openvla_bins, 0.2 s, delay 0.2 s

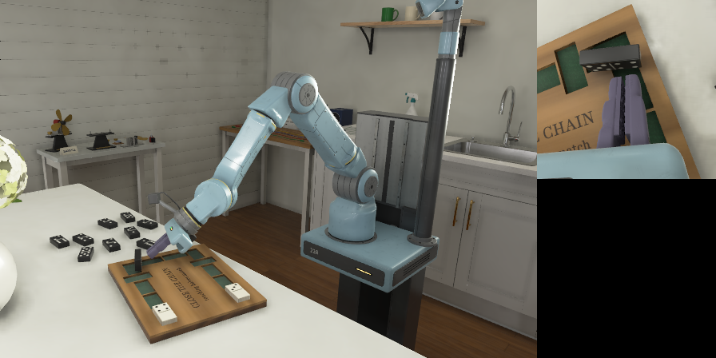R -266 167 1013, -74 66 -10, -36 -26 90, 2. Base. Camera 488, 3 -96 -27

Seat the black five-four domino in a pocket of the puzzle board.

123 129 124 128 128 128 0 128 128 128
